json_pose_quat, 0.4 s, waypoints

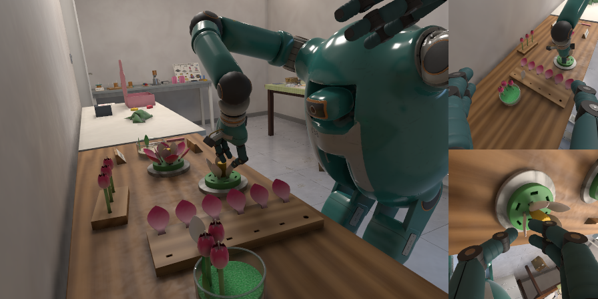R 396 -95 884, -14 -48 -87, 33 -85 41, 13, tips 0 -16 146, 12 15 147, -12 15 147. L 392 314 1175, 51 -70 -50, -84 -52 -13, 126, tips 0 75 145, 12 -74 147, -12 -74 147. Base. Camera 716 597 1159, -38 -87 -31, -91 42 -6
{"right": {"position": [0.396, -0.095, 0.884], "rotation": [0.234, 0.954, 0.148, -0.111], "gripper": 0.013, "thumb": [0.000, -0.016, 0.146], "index": [0.012, 0.015, 0.147], "middle": [-0.012, 0.015, 0.147]}, "left": {"position": [0.392, 0.314, 1.175], "rotation": [0.190, 0.740, -0.451, 0.461], "gripper": 0.126, "thumb": [0.000, 0.075, 0.145], "index": [0.012, -0.074, 0.147], "middle": [-0.012, -0.074, 0.147]}, "base": [0.000, 0.000, 0.000]}

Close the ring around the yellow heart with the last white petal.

{"right": {"position": [0.446, -0.026, 0.883], "rotation": [0.261, 0.952, 0.051, 0.151], "gripper": 0.014, "index": [0.012, 0.014, 0.147], "middle": [-0.012, 0.015, 0.146]}, "left": {"position": [0.392, 0.315, 1.175]}}
